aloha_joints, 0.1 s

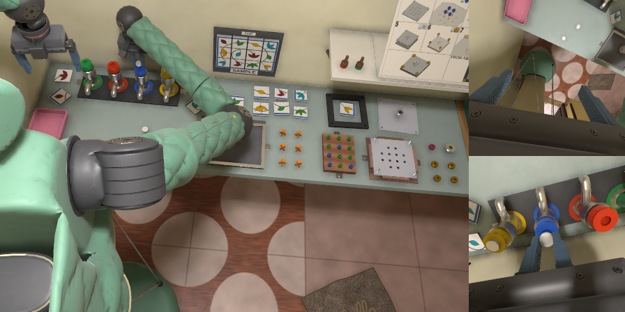R joints 40 32 -47 94 49 -101 52, 789 -195 959, 0 0 -100, 17 98 0, 20. L joints 164 -2 -140 135 -17 33 -126, 443 -37 1347, 0 0 -100, 0 -100 0, 110. Torso joints 897. Camera -303 -366 2200, 47 -10 -88, -11 -99 6
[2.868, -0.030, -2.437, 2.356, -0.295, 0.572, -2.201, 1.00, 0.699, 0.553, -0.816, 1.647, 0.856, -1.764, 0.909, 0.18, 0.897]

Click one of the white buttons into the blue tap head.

[2.867, -0.030, -2.438, 2.355, -0.295, 0.572, -2.202, 1.00, 0.694, 0.551, -0.819, 1.638, 0.851, -1.754, 0.905, 0.10, 0.897]
